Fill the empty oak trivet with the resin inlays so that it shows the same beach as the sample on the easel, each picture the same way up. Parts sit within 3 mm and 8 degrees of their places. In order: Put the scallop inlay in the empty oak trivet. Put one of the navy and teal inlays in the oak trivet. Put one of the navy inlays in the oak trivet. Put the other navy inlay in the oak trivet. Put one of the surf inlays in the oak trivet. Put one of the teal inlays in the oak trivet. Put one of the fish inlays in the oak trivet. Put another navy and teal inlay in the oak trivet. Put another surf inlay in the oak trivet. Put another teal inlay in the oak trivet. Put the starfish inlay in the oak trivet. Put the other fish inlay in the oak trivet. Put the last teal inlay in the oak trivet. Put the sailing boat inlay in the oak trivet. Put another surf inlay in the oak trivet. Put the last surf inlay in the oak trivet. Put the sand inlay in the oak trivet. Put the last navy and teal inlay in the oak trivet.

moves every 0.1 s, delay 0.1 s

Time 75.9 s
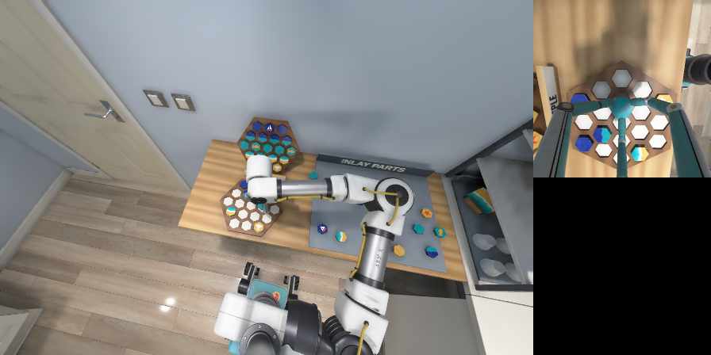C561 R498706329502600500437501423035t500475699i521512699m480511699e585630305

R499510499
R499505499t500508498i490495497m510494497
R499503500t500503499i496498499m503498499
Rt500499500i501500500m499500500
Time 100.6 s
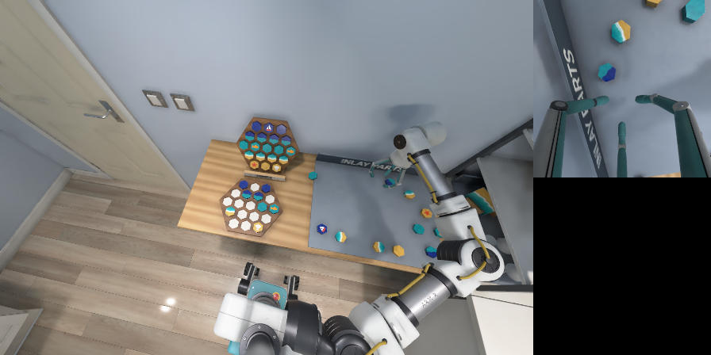C561 R633698359499600499421499439058t500465699i531518699m469518700e631637267

R536503503501511499500
R518505501
R505506500
R500504500
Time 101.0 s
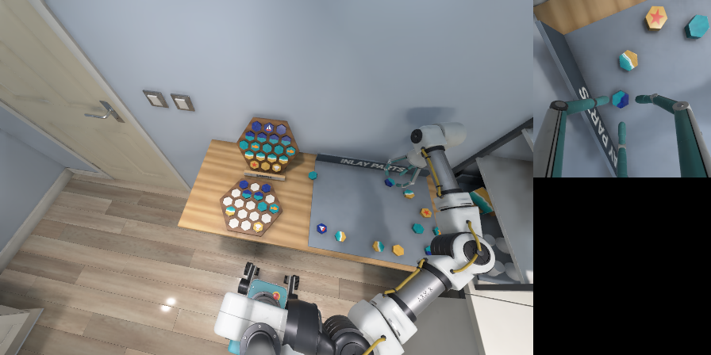C561 R649700361499600500413499451058t500465699i531518699m469518700e629639271

R499502499
hold
R498500499
hold
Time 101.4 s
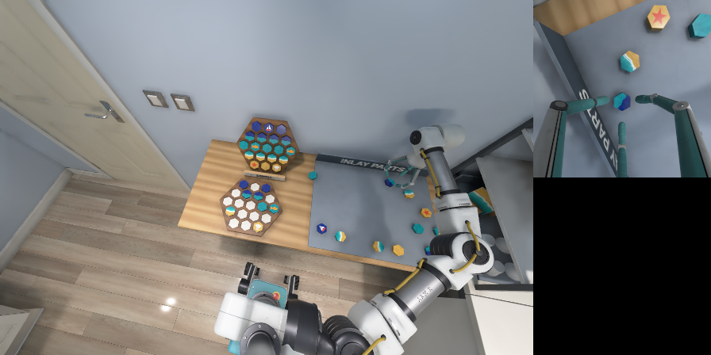C561 R649702361500600500413500451058t500465699i531518699m469518700e629640271

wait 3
R498498499
hold
hold
R497509499
R497519500500501499500
R497524499
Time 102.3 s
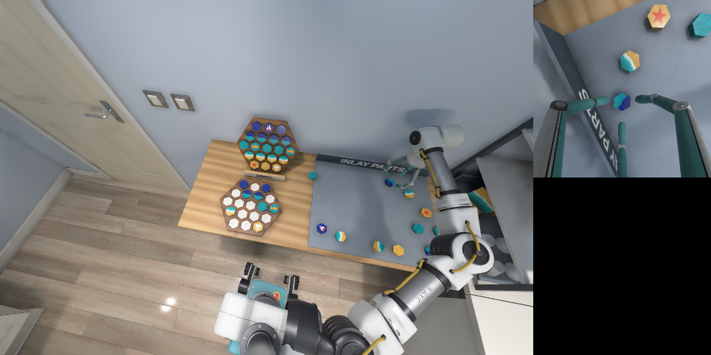C561 R649703361500600500413500451058t500465699i531518699m469518700e630641271

R498521500t500502500i498499500m503499500
R498514499500500500500t500504500i496498500m505497500
R498509499t500504500i496498500
R499504499t500504500i496498500m505497500
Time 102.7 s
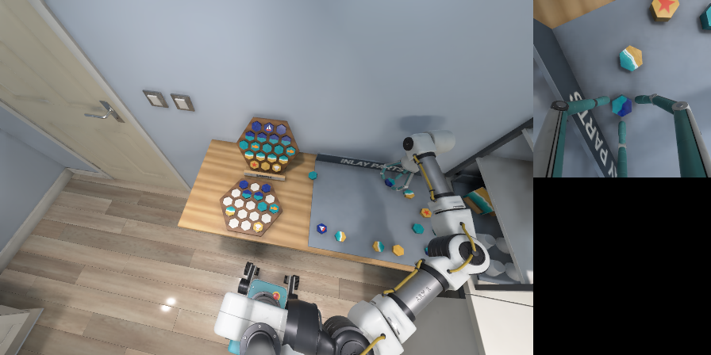C561 R649711361500600500412500452051t500468699i528516699m473516700e630644270

Rt500504500i496498500m505497500
Rt500504500i496498500m505497500
Rt500499500i496497500m501500500
Rt500502500i496498499m504498499
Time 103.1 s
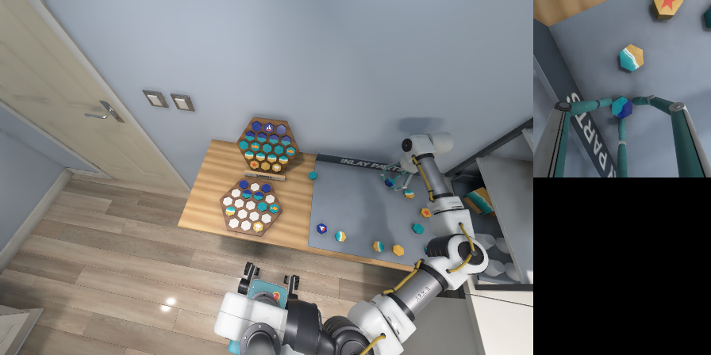C561 R649711361500600500413500452044t500471699i525515700m477513700e630644270

Ri497498499
R498496499
R498491499t500503499
R493482498500501500500
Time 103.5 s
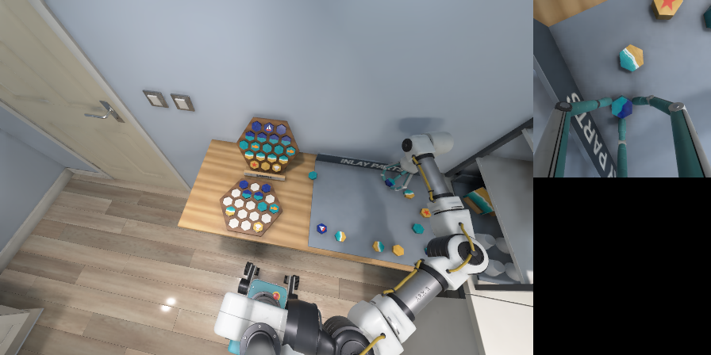C561 R649711361500600500412500452043t500471700i525514700m477513700e630644270

R483471497500504500500m504497499
R467466494500512500500e501484495
R448468492500522500500
R433474489500530500500
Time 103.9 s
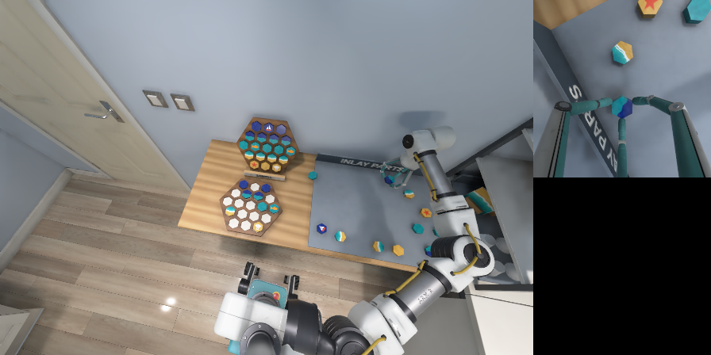C561 R642703360500600500409500458043t500471699i525514700m477513700e630641269

R424481488500534500500
R421486488500535501500e500491498
R420490488500536501500
R420492488500536502500
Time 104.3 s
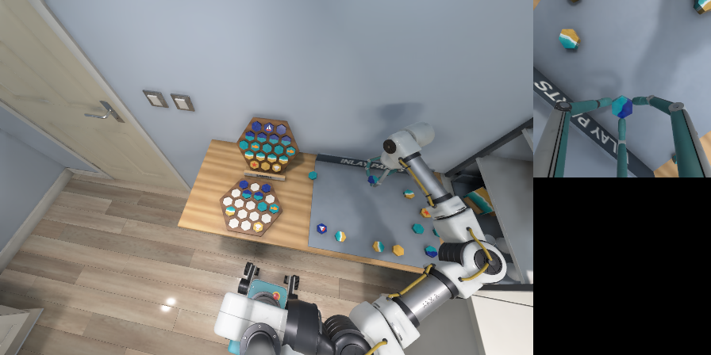C561 R614696356501600500400501501043t500471699i525514700m477513700e631636266

R420494488500536502500
R420496488499536502500e490490513
R420498487499536501500
R420499488499536501500
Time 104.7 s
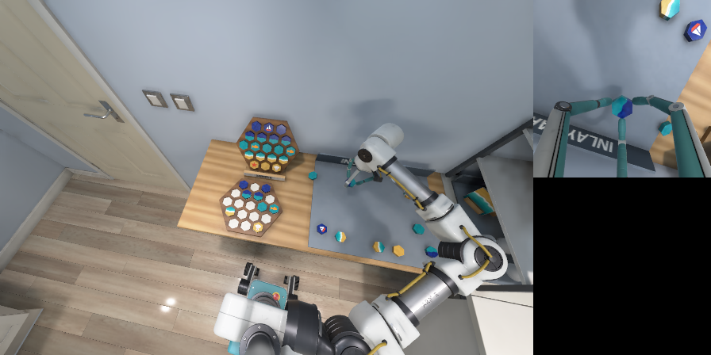C561 R588694352500600500409500542043t500471699i525514700m477513700e628632269

R420499488500536501500
R420500488500536501500e479490525
R420501487500536502500e476487526
R420502488500536502500e471485528
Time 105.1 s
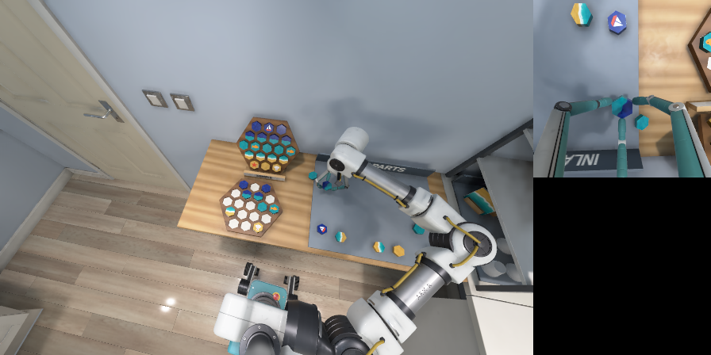C561 R565695348500600500430500571043t500471699i525514700m477513700e623629276

R420503487500536502500e468486529
R421504488499536501500e464487530
R421503488499536501500e460486530
R421504487500536501500
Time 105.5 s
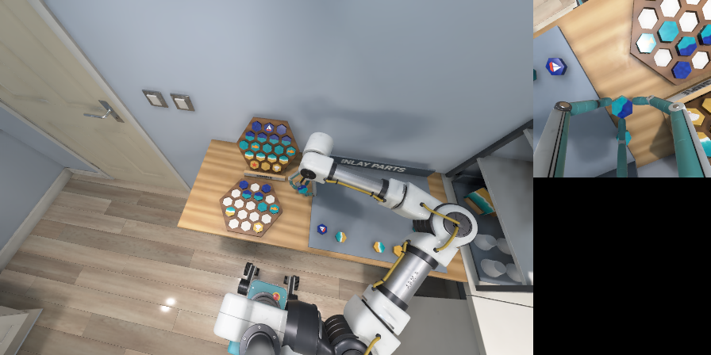C561 R535696343499600500470500595043t500471699i525514700m477513700e608622288

R422504488500536501500
R430505489500533501500
R443504491500528502500
R462504493500519501500
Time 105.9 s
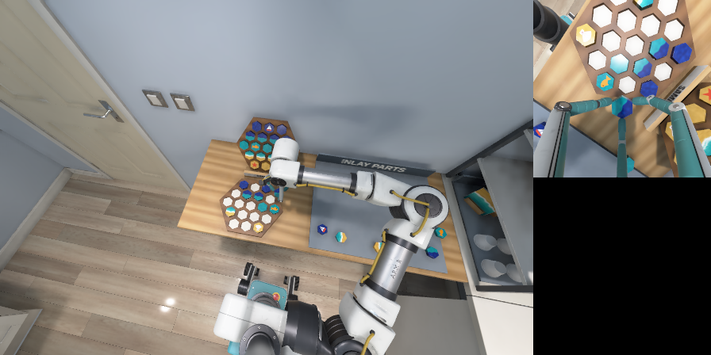C561 R512698339499600500509500600043t500471699i525514700m477513700e593618297

R480505496500511501500
R492505498
R498505499500501501500e502502500
R499503499
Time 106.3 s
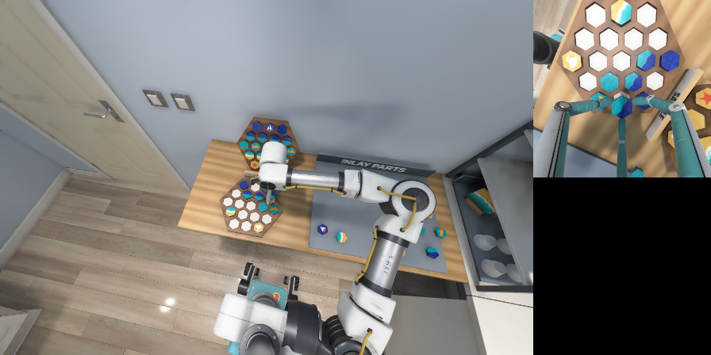C561 R507700339498600500518500598043t500471699i525514700m477513700e590618298

R499502499
hold
R499501500
hold
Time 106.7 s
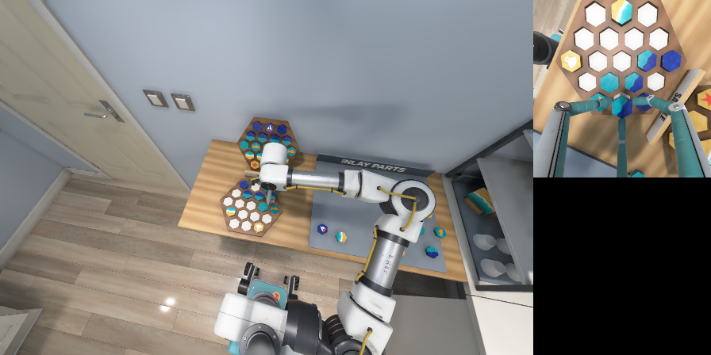C561 R507701339498600500518500598043t500471699i525514700m477513700e591618299

hold
hold
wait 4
R500511500500501499500
R500521500
